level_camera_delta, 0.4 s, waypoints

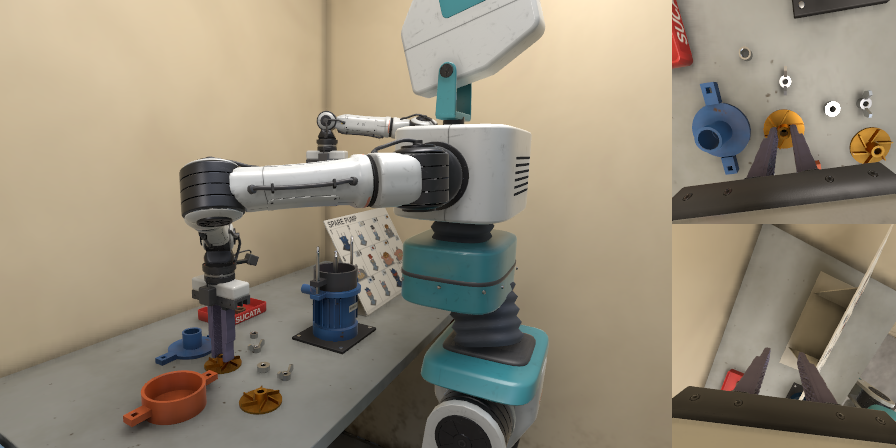R -29 153 1401, 0 100 0, 96 0 -28, 50. L -245 428 875, 0 100 0, 84 0 -54, 24. Base. Camera 457, 0 16 99, 100 -1 0

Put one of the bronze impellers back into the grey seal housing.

R500500500500500500500 L503496502500500500477 B500500500
